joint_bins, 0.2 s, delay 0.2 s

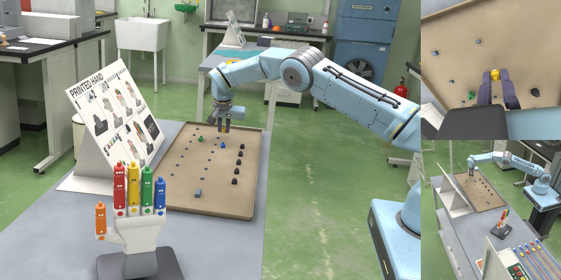R joints 27 67 -21 49 -10 69 33, 635 -435 940, -1 -23 -97, -100 0 1, 15. Torso joints 582. Base. Camera 454 917 1430, 15 -92 -37, -98 -18 7

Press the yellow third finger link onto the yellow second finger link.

115 110 133 155 126 119 119 1 128 128 128 128
